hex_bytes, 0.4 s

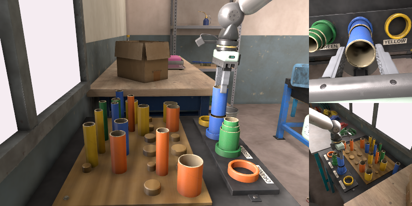R 222 178 747, -5 100 1, -5 -1 100, 48. Base. Camera 363, 0 30 95, 100 0 0

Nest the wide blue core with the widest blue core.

7F07FD8F4800800800935800800800
